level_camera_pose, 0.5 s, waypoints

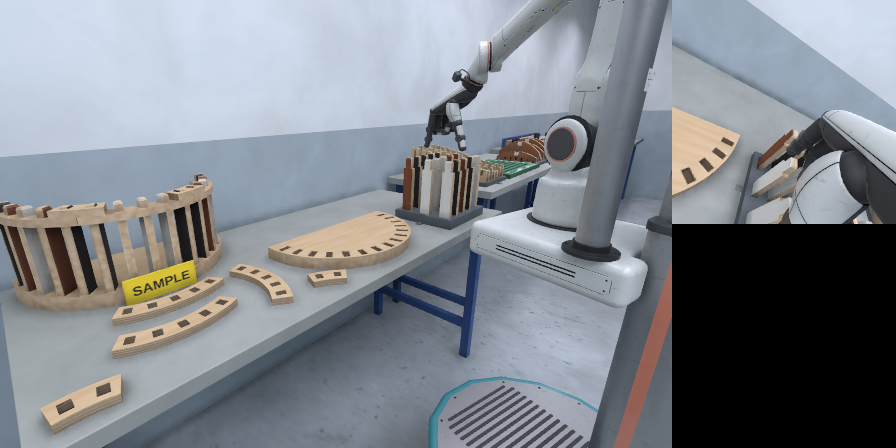R 365 122 1219, 0 100 0, -50 0 87, 97, tips 21 -16 175, 22 143 178, 9 62 108, -15 57 99, -31 54 94. Base. Camera 402, -1 31 95, 100 2 0
R591530555500600500450500587097t500500500i500500500m500500500r500500500l500500500 B500500500

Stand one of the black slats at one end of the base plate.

R594532558500600500446500584079t500515501i500489500m500499498r501500495l501501492
